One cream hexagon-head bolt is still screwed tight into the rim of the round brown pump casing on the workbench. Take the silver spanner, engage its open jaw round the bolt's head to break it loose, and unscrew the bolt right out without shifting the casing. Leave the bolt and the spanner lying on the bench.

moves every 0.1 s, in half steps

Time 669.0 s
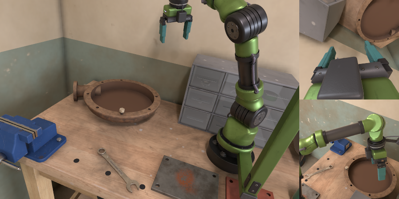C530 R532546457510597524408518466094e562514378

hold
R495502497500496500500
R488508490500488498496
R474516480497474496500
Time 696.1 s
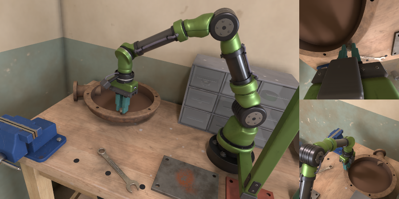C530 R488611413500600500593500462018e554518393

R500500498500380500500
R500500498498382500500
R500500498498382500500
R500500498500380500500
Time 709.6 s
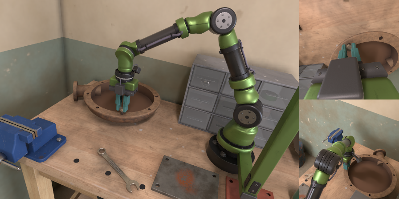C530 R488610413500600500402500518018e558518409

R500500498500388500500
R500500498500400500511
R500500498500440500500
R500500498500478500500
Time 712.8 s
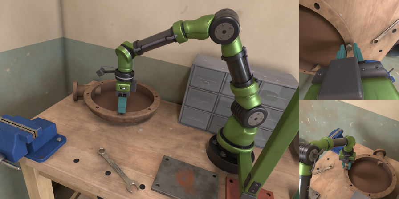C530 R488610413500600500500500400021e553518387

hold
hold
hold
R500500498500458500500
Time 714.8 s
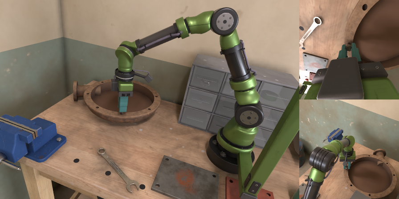C530 R488609413500600500462500593018e557517404

R500500498500380500500
R500500498500382500500
R500500498500382500500
R500500498500382500500
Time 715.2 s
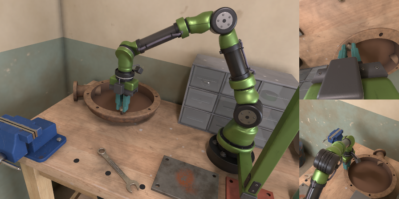C530 R488609413500600500404500529018e558518408

R500500498500382500500
R500500498500388500500
R500500498500402500511
R500500498500440500500
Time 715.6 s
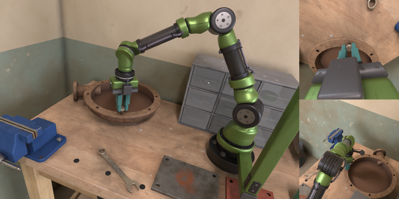C530 R488609413500600500411500454018e558519412

R500500498500478500500
hold
R500502502500508500500
R500502502500544500500
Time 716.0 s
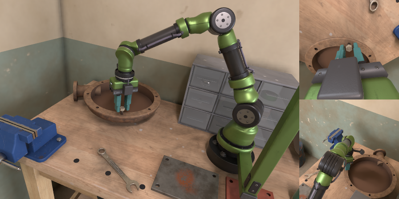C530 R488610413500600500410500456029e558519413

R502500500500582500500
R500500500500606500500
R500500500500614500500
R500500500500618500500
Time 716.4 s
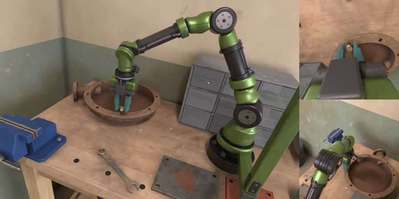C530 R488609413500600500406500533029e558518409

R500500500498620500500
R500500500498620500500e498498488
R500500500500618500500
R500500500500618500500
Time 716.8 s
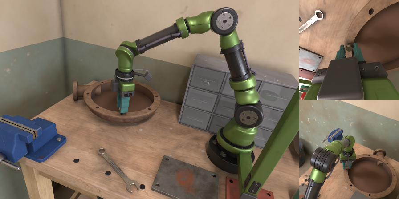C530 R488610413500600500467500594029e557517405

R500500500500618500500
R500500500500618498500
R500498500500620500500
R500500500500620500500
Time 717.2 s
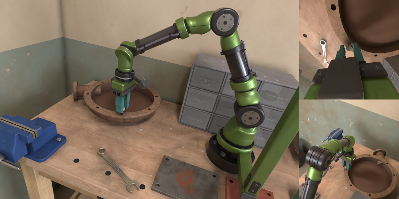C530 R488609413500600500553500585029e556517401

R500500500500618500500
R500500500500618500500
R500500500500618500500
R500500500500620500500
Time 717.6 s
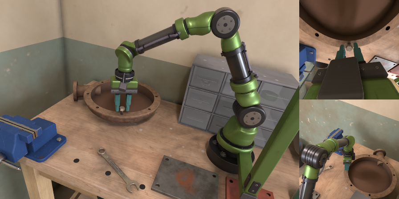C530 R488609413500600500599500512029e555517396

R500500500500620500500
R500500500500618500500
R500500500500618500500
R500500500500618500500
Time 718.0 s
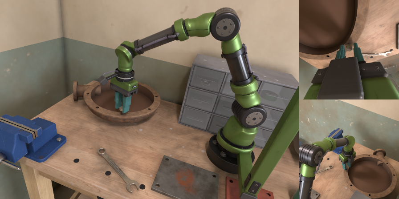C530 R488609413500600500572500430029e554517392

R500500500500618500500
R500500500500612500500
R500500500500598500471
R500500500500560500500
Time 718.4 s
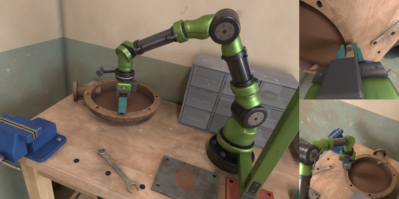C530 R488609413500600500503500400029e553518387

hold
hold
R500500498500500500500
hold
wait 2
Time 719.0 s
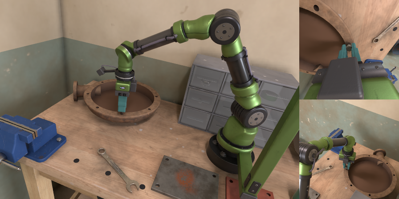C530 R488609413500600500499500400018e553518386

R500500498500456500500
R500500498500414500500
R500500498500392500500
R500500498500384500500
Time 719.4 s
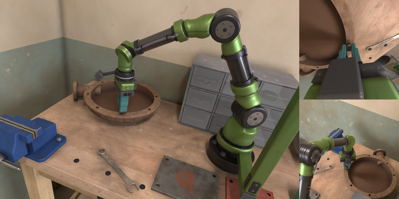C530 R488609413500600500548500413018e554518389

R500500498500380500500
R500500498500378500500
R500500498500378500500
R500500498500378500500
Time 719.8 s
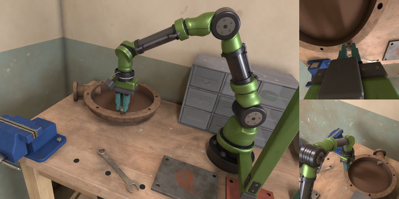C530 R488609413500600500599500483018e555517394

R500500498500380500500
R500500498498380500500
R500500498498378500500
R500500498500378500500
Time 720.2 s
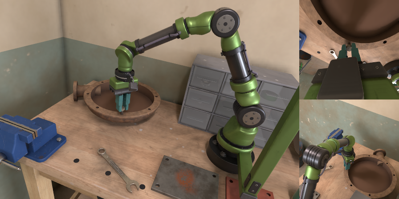C530 R488609413500600500575500567018e556517398

R500500498500380500500
R500500498500380500500
R500500498500380500500
R500500498500380500500
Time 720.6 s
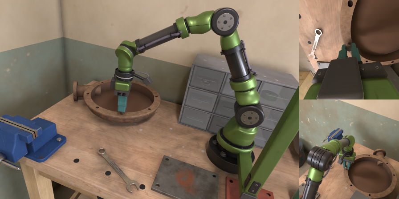C530 R488609413500600500495500600018e557517403

R500500498500380500500
R500500498500380500500
R500500498500380500500
R500500498500380500500e503506528
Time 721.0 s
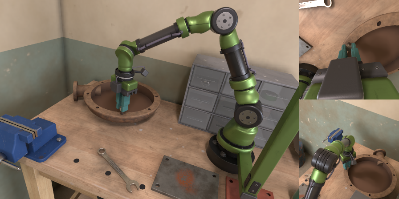C530 R488609413500600500419500558018e558517407

R500500498500380500500
R500500498500382500500
R500500498500388500500
R500500498500400500511
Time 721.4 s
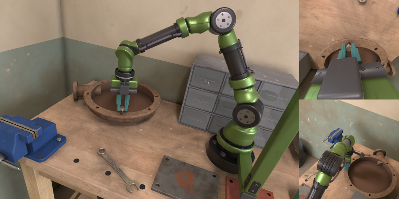C530 R488609413500600500403500476018e558518412

R500500498500438500500
hold
hold
hold
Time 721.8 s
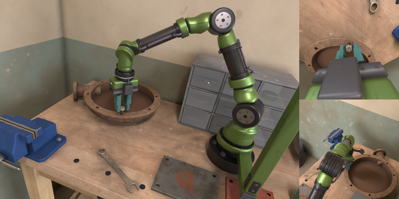C530 R488609412500600500413500450029e559519413

hold
R500500502500506500500
R500500502500542500500
R500500500500582500500
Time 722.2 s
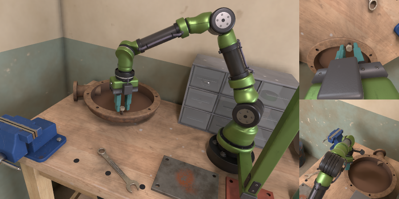C530 R488609413500600500407500462029e558519413

R500500500500606500500
R500500500500616500500
R500500500500618500500
R500500500500618500500
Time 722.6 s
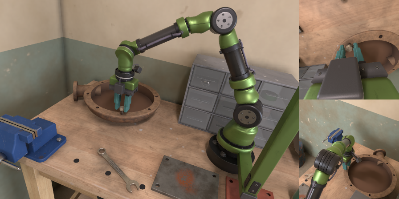C530 R488609412500600500410500543029e558518408

R500500500500618500500
R500500500500620500500
R500500500500620500500
R500500500500618500500
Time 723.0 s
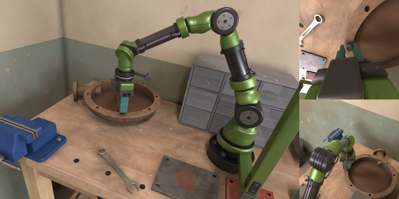C530 R488609412500600500478500598029e557517404

R500500500500618500500
R500500500500618500500
R500500500500618500500
R500500500500620500500
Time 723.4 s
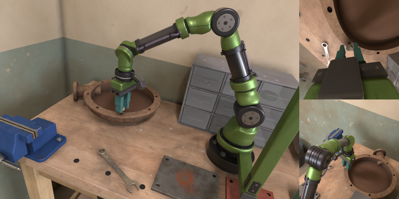C530 R488609412500600500562500579029e556517399

R500500500500620500500
R500500500500618500500
R500500500500618500500
R500500500500618500500
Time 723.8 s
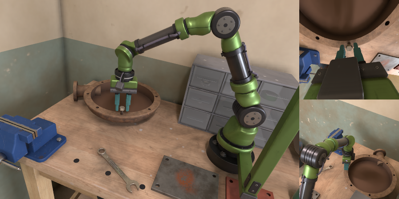C530 R488609412500600500600500501029e555517395

R500500500500620500500
R500500500500620500500
R500500500500618500500
R500500500500616500500
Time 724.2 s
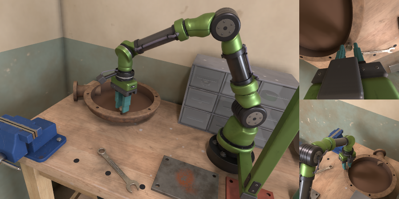C530 R488609413500600500563500423029e554517390

R500500500500612500500
R500500500500598500471
R500500500500560500500
hold
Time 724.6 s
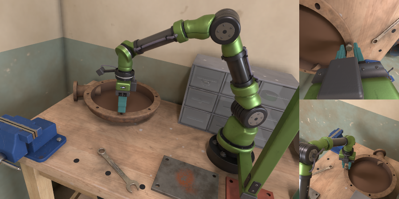C530 R488609413500600500501500400029e553518386

hold
R500500500500500500500
hold
hold
hold
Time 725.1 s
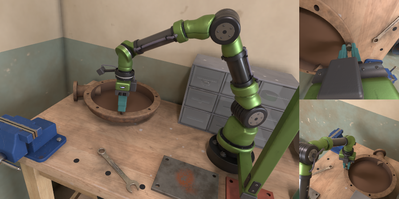C530 R488609413500600500499500400018e553518386

R500500498500456500500
R500500498500414500500
R500500498500392500500
R500500498500384500500
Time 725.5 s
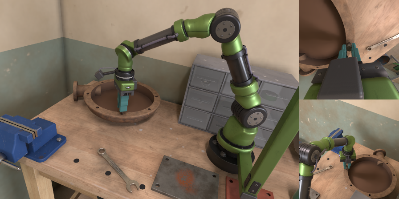C530 R488609413500600500549500413018e554518389

R500500498500380500500
R500500498500380500500
R500500500500380500500
R500500500500380500500
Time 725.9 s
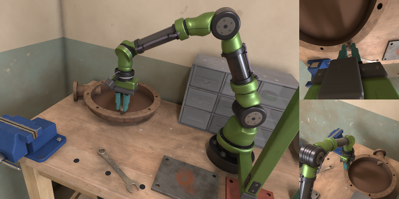C530 R488609413500600500599500484018e555517394

R500500500500380500500
R500500498500382500500
R500500498500382500500
R500500498498380500500
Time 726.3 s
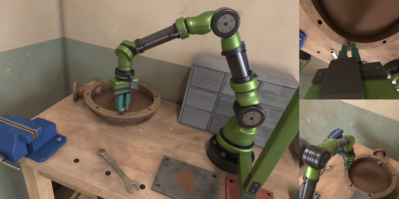C530 R488609413500600500575500566018e556517398

R500500498500380500500
R500500498500382500500
R500500498498382500500
R500500498500380500500e505502528
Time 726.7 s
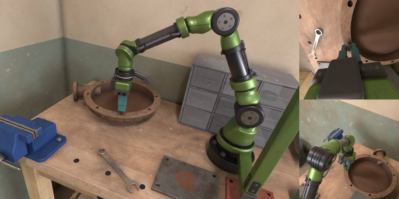C530 R488609413500600500495500600018e557517403

R500500498500380500500
R500500498498382500500
R500500498500382500500
R500500498500380500500
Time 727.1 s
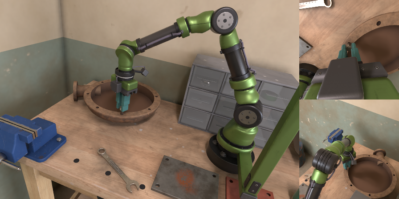C530 R488609413500600500419499559018e558517408

R500500498500380500500
R500500498500382500500
R500500498500388500500
R500500498500402500511
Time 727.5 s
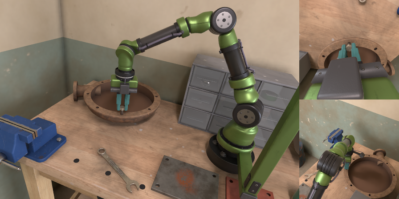C530 R488609413500600500403500475018e559518412

R500500498500440500500
hold
hold
R500502502500508498500
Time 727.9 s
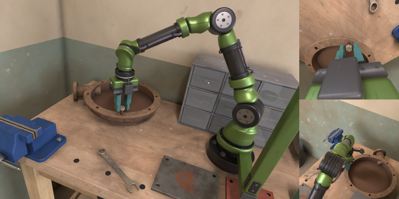C530 R488609412500600500413500450029e559519413

R500502502500542498500
R500500500500582500500
R500498500500606500500
R500500500500616500500
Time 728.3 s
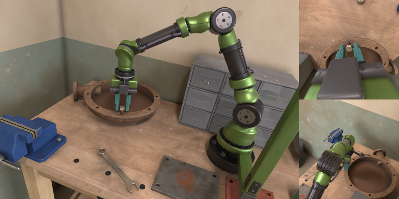C530 R488609413500600500400500500029e558518411

R500500500500618500500
R500500500500618500500
R500500500500618500500
R500500500500620500500
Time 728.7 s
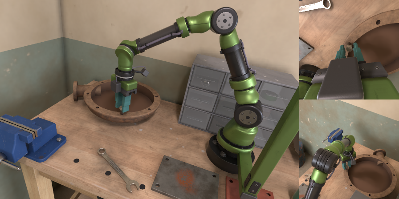C530 R488609412500600500437500578029e558517406

R500500500500620500500
R500500500500618500500
R500500500500618500500
R500500500500618498500
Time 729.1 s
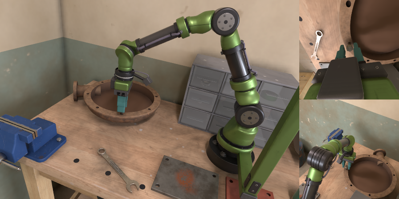C530 R488609413500600500522500598029e557517402

R500500500500618500500
R500500500500620500500
R500500500500620500500
R500500500500618500500
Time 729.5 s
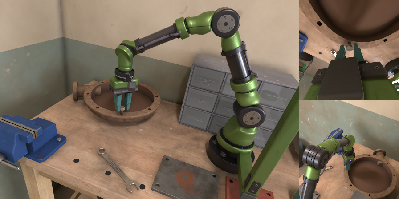C530 R488609412500600500590500544029e556517397

R500500500500618500500
R500500500500620500500
R500500500500620500500
R500500500500618500500
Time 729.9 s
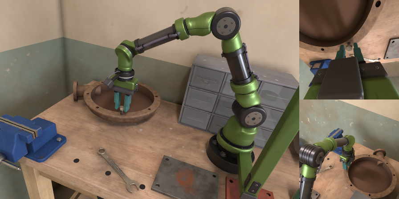C530 R488609412500600500590500457029e555517393

R500500500500618500500
R500500500500618500500
R500500500500612500500
R500500500500598500471e498502488
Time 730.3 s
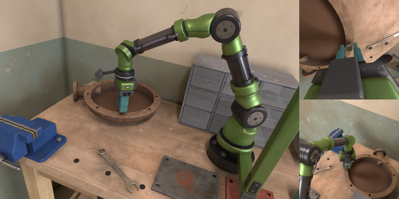C530 R488609413500600500526500403029e554518388

R500500500500560500500
hold
hold
hold
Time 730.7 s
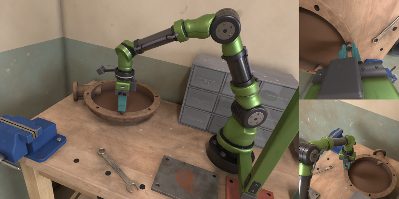C530 R488609413500600500499500400018e553518387

hold
hold
hold
R502500498500458500500
R502500498500414500500
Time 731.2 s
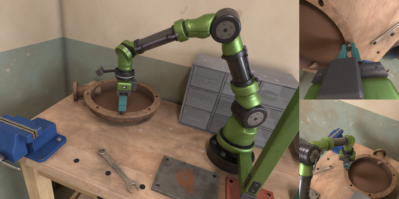C530 R488609413500600500520500402018e554518388

R502500498500392500500
R502500500500384500500
R502500500500380500500
R500500500500378500500
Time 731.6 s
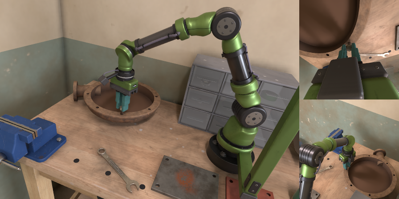C530 R488609413500600500587500452018e555517393

R500500500500380500500
R500500500500380500500
R500500500500380500500
R500500500500380500500
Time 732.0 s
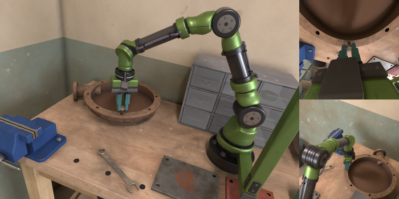C530 R488608413500600500592500539018e556517397

R500500500500382500500
R500500500500382500500
R500500500500382500500
R500500498500380500500
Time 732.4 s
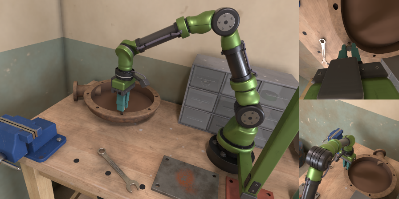C530 R488608413500600500528500596018e557517401

R500500498500380500500
R500500498500382500500
R500500498500382500500
R500500498500380500500
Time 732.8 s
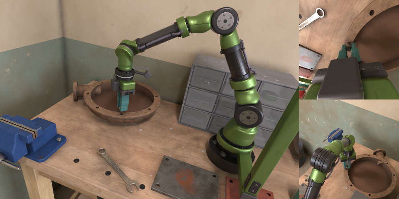C530 R488608413500600500443500582018e558517405

R500500498500380500500
R500500498500382500500
R500500498500382500500
R500500498500382500500
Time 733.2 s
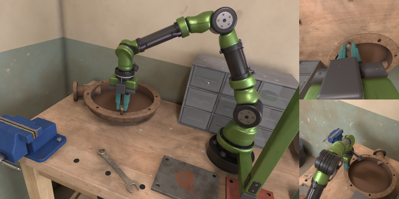C530 R488608413500600500400500507018e558518409

R500500498498388500500
R500500498498402500511
R500500498500440500500
R500500498500478500500
